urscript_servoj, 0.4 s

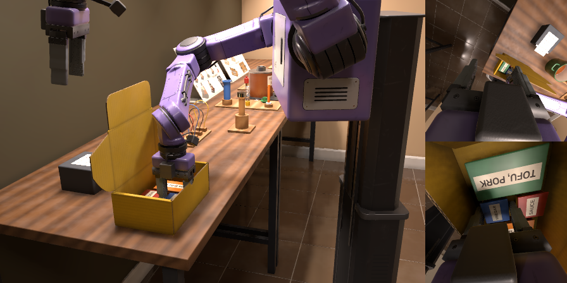R joints 75 9 74 94 -82 -87 42, 384 51 23, 0 0 -100, 95 -31 0, 59. L joints 153 19 25 91 -11 -76 48, 553 201 371, 14 0 -99, 0 -100 0, 80. Torso joints 825. Base. Camera 246 1000 508, 4 -94 -33, -100 -3 -3
servoj([1.3094, 0.1655, 1.2875, 1.6350, -1.4231, -1.5115, 0.7312]) # right
rq_move(96) # right
servoj([2.6638, 0.3293, 0.4396, 1.5856, -0.1916, -1.3300, 0.8393]) # left
rq_move(37) # left
set_torso([0.825])
set_base([0.000, 0.000, 0.0000])

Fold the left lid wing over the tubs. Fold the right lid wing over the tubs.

servoj([1.3714, 0.1775, 1.3020, 1.6837, -1.3583, -1.5427, 0.7585]) # right
